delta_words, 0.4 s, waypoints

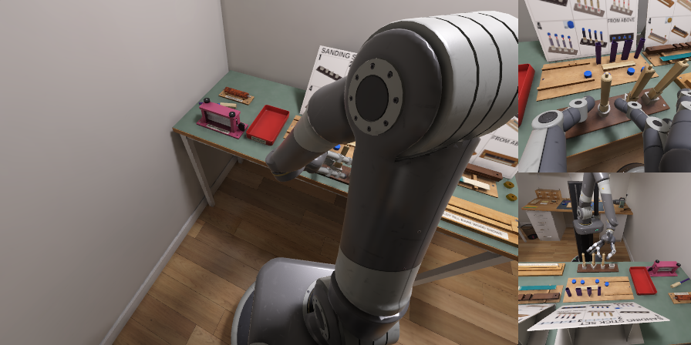R 223 608 521, 56 56 61, 74 0 -68, 34, tips 0 -29 176, 30 121 160, 0 27 178, -30 114 166. Base. Camera 715, 0 82 58, 100 0 0

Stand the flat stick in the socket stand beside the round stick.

R right 21 up 107 away 1 tipaway 9 cw 14 tipleft 11 open 10t500494500i500504497m500505500r500511491 B500500500
